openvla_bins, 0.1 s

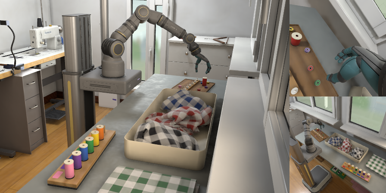R 351 -156 1833, -9 94 32, 98 14 -12, 47, tips 13 9 105, 20 69 105, 5 69 105. Base. Camera 580, 2 -95 -32

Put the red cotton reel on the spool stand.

135 124 146 128 125 123 148 128 128 128 128 128 128 128 128 128 128 128 128
